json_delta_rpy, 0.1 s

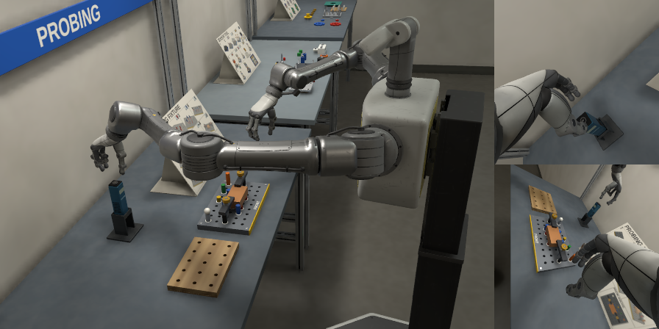R 558 -248 193, 0 0 -100, 55 84 0, 49, tips 13 18 134, 26 83 136, 7 84 135, -11 44 71. L 882 221 243, -1 -1 -100, -100 5 1, 59, tips 12 -14 134, 26 -89 135, 7 -89 136, -11 -44 71. Base. Camera -111 1297 1000, 38 -79 -48, -91 -41 -5

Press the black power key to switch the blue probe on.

{"left": {"position": {"x": 9.0, "y": 4.8, "z": 1.2}, "rotation": {"roll": 0.2, "pitch": 0.1, "yaw": 2.8}}}
